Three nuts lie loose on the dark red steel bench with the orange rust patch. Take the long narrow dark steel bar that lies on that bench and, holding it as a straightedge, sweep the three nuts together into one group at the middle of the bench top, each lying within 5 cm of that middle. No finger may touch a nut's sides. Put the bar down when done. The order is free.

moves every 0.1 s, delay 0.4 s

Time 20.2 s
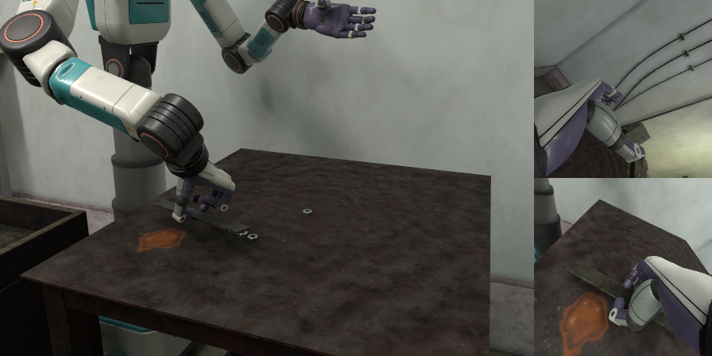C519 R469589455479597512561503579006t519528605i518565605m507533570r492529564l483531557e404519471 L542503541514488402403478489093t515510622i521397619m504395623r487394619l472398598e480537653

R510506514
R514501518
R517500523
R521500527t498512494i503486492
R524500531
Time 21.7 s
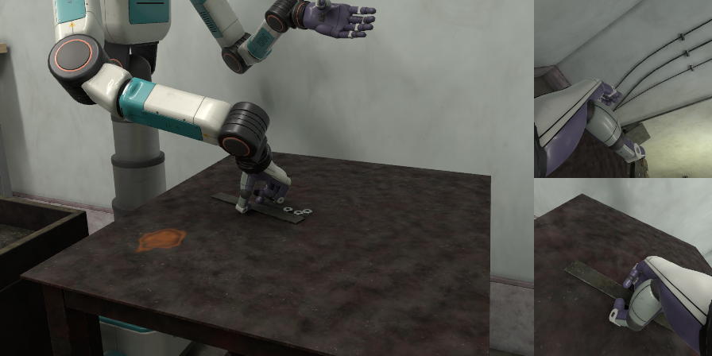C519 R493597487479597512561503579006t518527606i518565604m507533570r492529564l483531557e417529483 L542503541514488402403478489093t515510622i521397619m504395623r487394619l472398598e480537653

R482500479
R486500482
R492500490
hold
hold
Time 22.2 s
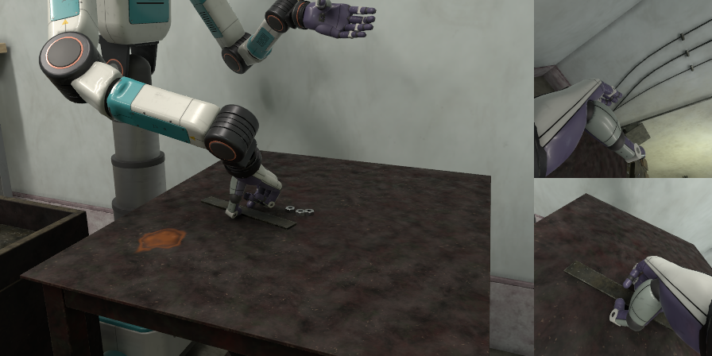C519 R487597479479597512561503579006t517527606i518565604m507533570r492529564l483531557e415528481 L542503541514488402403478489093t515510622i521397619m504395623r487394619l472398598e480537653

Rt500510496i502490495
Rt500503498i501496498r500500499
Rt500499500i500501500r500500499
Rr499500500
Ri499502500r499500500
R500500500t500498500r500501500
Rt499496500i499504501r501500500
Rt499495500i499508501m500500505r500500503l500500503
Rt499497499i499507501m500501510r499501505l500500505
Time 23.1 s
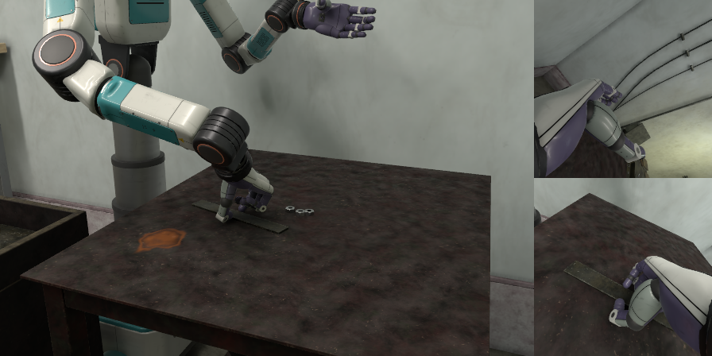C519 R485597476479597512562503579008t518527606i519565604m507533570r492529564l483531557e413527480 L542503541514488402403478489093t515510622i521397619m504395623r487394619l472398598e480537653

Rt500499499i499504500m500502511r499501506l500501510
R500498500m500503510l500501506
R500491500t500498501i500502500m500503507r500501503e496495494
R499481500t500499500m500502505r500501503l500501502
R499472500t499496502i499505500l500501503
R499469500500500499500t498493503i498507504r499501503
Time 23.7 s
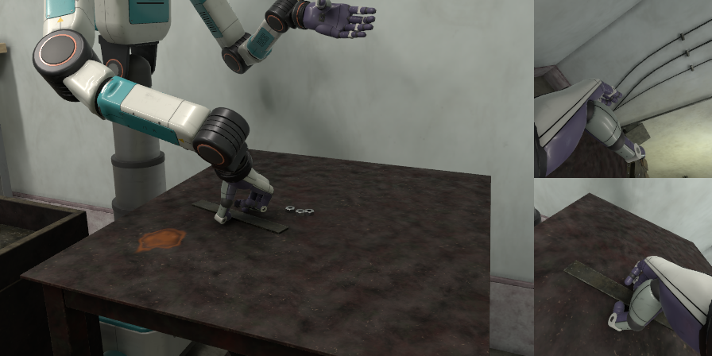C519 R485597476479597512561503579017t517522605i517574605m507533578r492529569l482531562e413527480 L542503541514488402403478489093t515510622i521397619m504395623r487394619l472398598e480537653

R499472500496503494500t498490508i498509509m500500501r499501503l500501502
R498477501493505489500t499488512i499510513l500501502
R497479502491506485500t500490513i500512512r500500502
R497479502490507483500t499491508i500508507l500500502
R497479502490508483500t501489504i501507502
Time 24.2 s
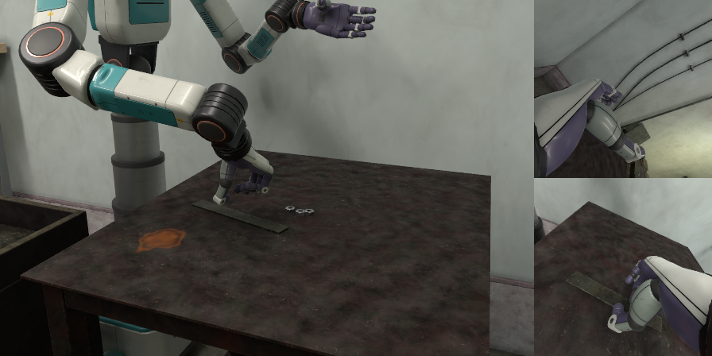C519 R485587476480597512561503579024t516518607i516578606m507536586r492531575l482532567e408523476 L542503541514488402403478489093t515510622i521397619m504395623r487394619l472398598e480537653

R497479502490507483500t502488501i501509498l500500502
R497479502490507483500t502488501i501510498
R498479502490507483500
R498480502490507483500t498496500e469500513
R498481502490507484500e472505517
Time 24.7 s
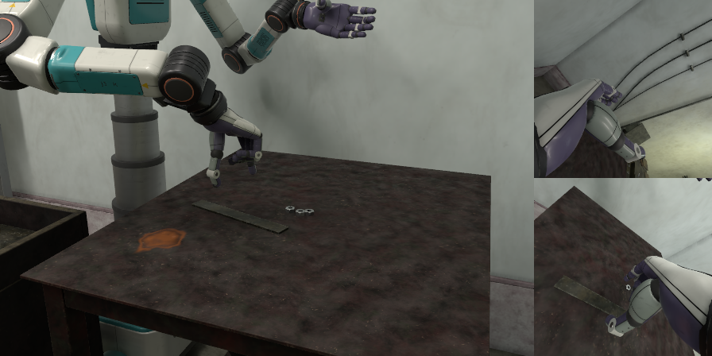C519 R484575476507600495571498570048t515502621i515593621m507536587r491531578l482532569e387520474 L542503541514488402403478489093t515510622i521397619m504395623r487394619l472398598e480537653

R498485502492505487500e479506516
R498489501495503491500
R499494500497502495500
hold
hold
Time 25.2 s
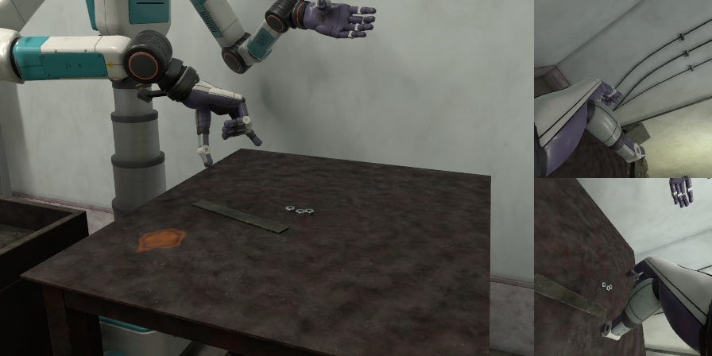C519 R484563476536590474578487562064t515490622i516603619m507536587r491531578l482532570e370518479 L542503541514488402403478489093t515510622i521397619m504395623r487394619l472398598e480537653

hold
hold
hold
hold
hold
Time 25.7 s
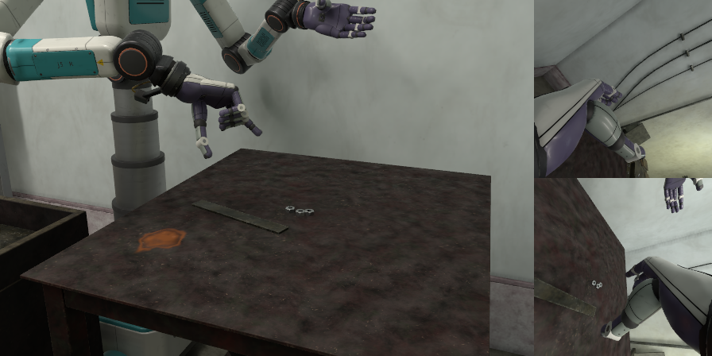C519 R484560476542585468578484560065t515490622i516603619m507536587r491531578l482532570e366520482 L542503541514488402403478489093t515510622i521397619m504395623r487394619l472398598e480537653

hold
hold
hold
hold
hold
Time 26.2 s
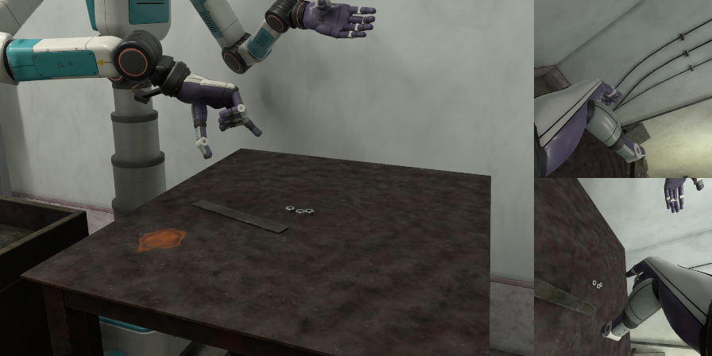C519 R484560476542585468578484560065t515490622i516603619m507536587r491531578l482532570e366520482 L542503541514488402403478489093t515510622i521397619m504395623r487394619l472398598e480537653

done
